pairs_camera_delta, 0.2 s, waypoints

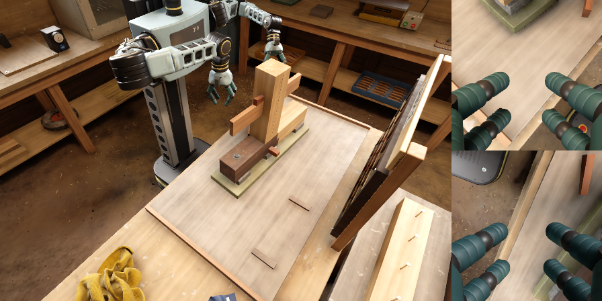R -15 -202 992, 3 67 74, 97 16 -19, 31, tips 18 -23 132, 19 24 131, -19 23 131, -19 -23 131. L 234 -382 1210, 6 99 11, -100 7 -2, 29, tips 19 23 131, 19 -22 131, -19 -22 131, -19 22 131. Base. Camera 807, 0 -66 -75

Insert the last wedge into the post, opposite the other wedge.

R: position x=-21 y=-8 z=-16 rotation rx=+0.0 ry=-0.6 rz=+0.5 grip=-1 thumb thumb_x=+0 thumb_y=-1 thumb_z=+0 index index_x=+0 index_y=+0 index_z=+0 middle middle_x=+0 middle_y=+0 middle_z=+0 ring ring_x=+0 ring_y=+0 ring_z=+0 | L: position x=-26 y=+68 z=-15 rotation rx=-1.3 ry=+4.4 rz=+0.5 grip=+1 thumb thumb_x=+0 thumb_y=+0 thumb_z=+0 index index_x=+0 index_y=-1 index_z=+0 middle middle_x=+0 middle_y=-1 middle_z=+0 ring ring_x=+0 ring_y=+1 ring_z=+0
